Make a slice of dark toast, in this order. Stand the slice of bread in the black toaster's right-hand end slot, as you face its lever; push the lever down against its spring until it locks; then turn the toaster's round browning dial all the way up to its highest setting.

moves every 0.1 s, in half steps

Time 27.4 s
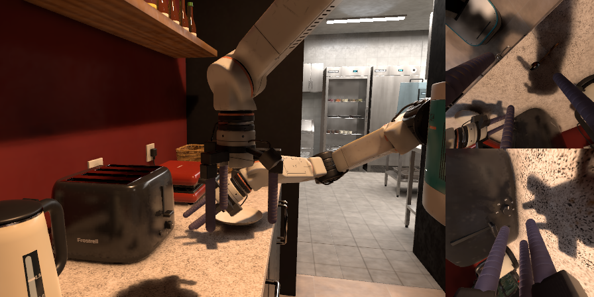C507 R474580467420560494544565562036e592554541 L504550394500600500435500424116e570431344

R467510500
R458512502
R457510503e482510476
R465504506
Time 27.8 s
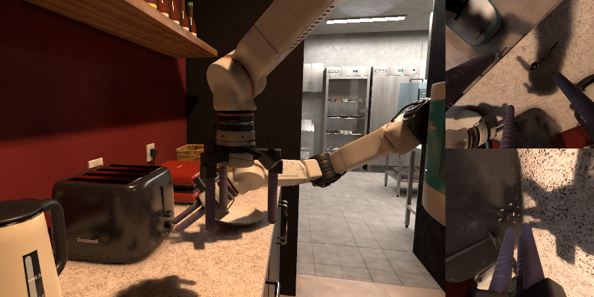C507 R464583467420560494544564563015e588555537 L504550394500600500435500424116e570431344

R475502505
R489502510
R500506512
R504502512
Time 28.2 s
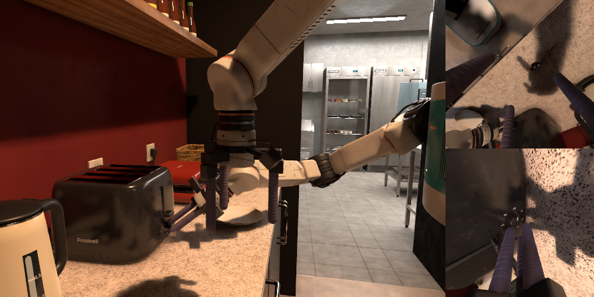C507 R461583468420560494543565563016e587555535 L504550394500600500435500424116e570431344

R505500518
R504502519
R506504520
R506508520 L502498501
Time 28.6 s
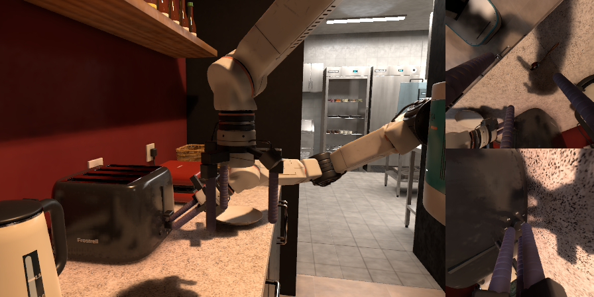C507 R462582472420559494543565563016e589555537 L504550394500600500435500424116e570431344

R504510517
R503514514
R504516512
R503518509
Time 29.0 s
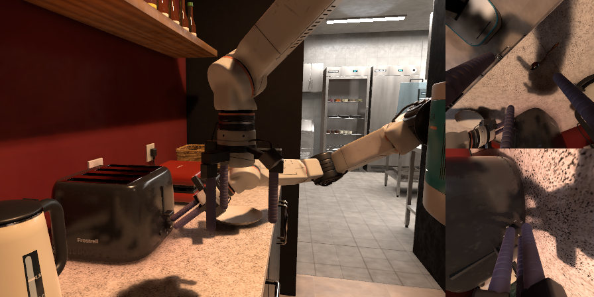C507 R463584475420559494543565563016e591555539 L504550394500600500435500424116e570431344

R504516505 L502500501
R503514509499500497500
R506506516
R517490514 L501498498
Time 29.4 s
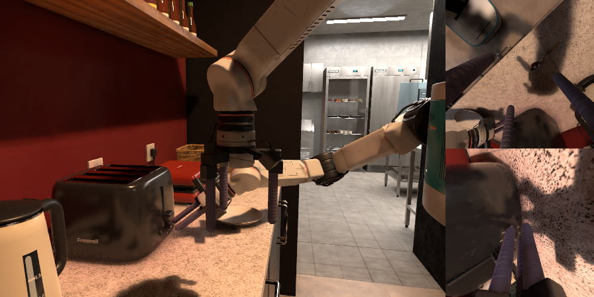C507 R464585477420560494544565562015e592555540 L504550394500600500435500424116e570431345

R532472502
R543468485
R546472470
R540480464e501504498 L501498498
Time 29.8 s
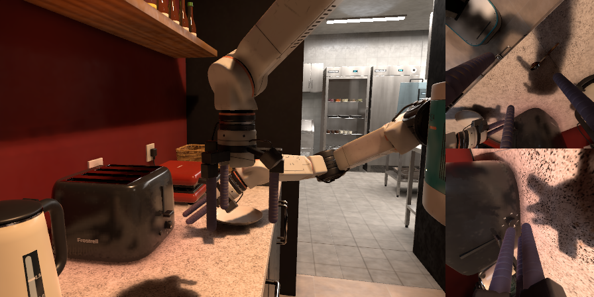C507 R473579473420560494544565562015e595553544 L504550394500600500435500424116e570431344

R531488467
R517494480
hold
hold
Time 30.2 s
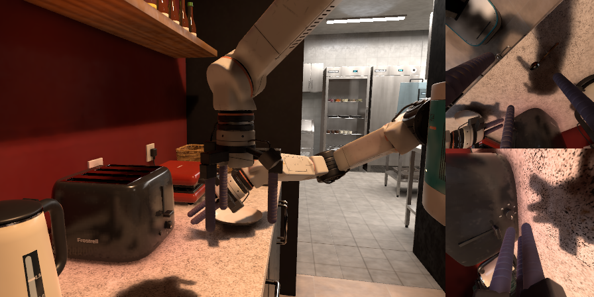C507 R475578470420560494544565562015e595553543 L504550394500600500435500424116e570431344

R513480499500500500540
R522456495500500500540
R534430491500500500540
R544416490500500500540
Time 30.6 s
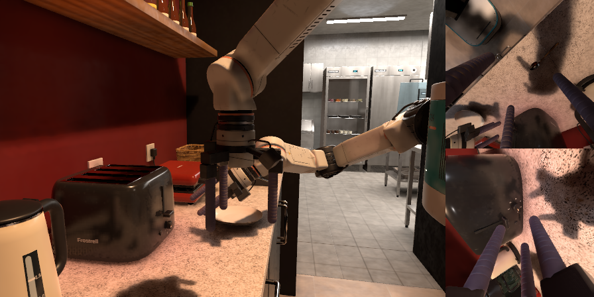C507 R481567469420560494544565562055e595549546 L504550394500600500435500424116e570431344

R546408492500500500519
R543412492e489464510
R533430493
R523450494
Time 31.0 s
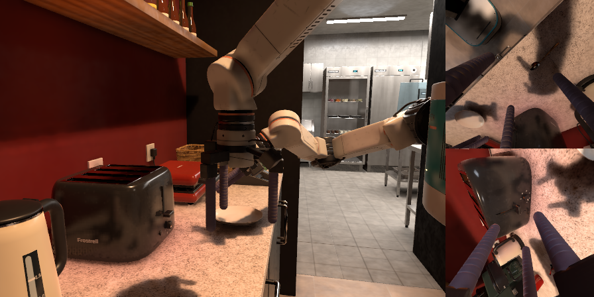C507 R489551468420560494544565562070e593541549 L504550394500600500435500424116e570431344

R514472497
hold
hold
hold
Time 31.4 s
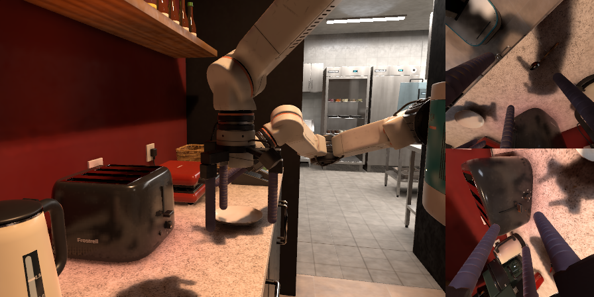C507 R490549467420560494544565562070e593539550 L504550394500600500435500424116e570431344

hold
hold
hold
hold
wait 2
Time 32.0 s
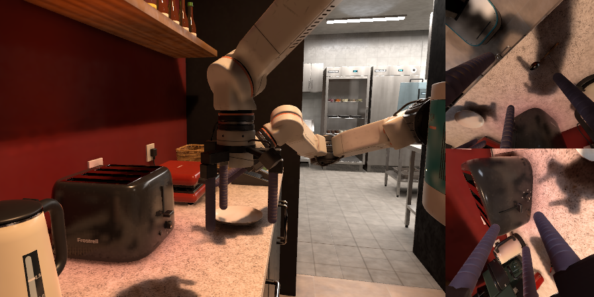C507 R490549467420560494544565562070e593539550 L504550394500600500435500424116e570431344

hold
hold
hold
hold
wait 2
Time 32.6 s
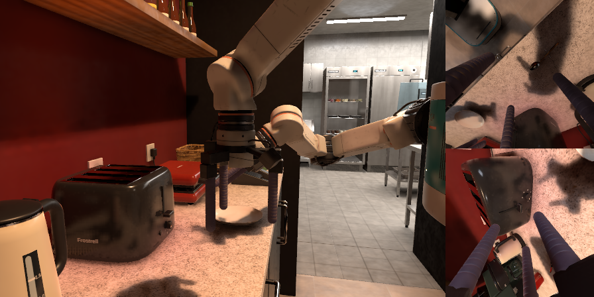C507 R490549467420560494544565562070e593539550 L504550394500600500435500424116e570431344

hold
hold
hold
hold
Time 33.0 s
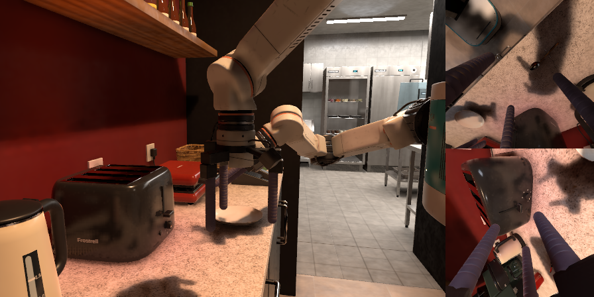C507 R490549467420560494544565562070e593539550 L504550394500600500435500424116e570431344

done
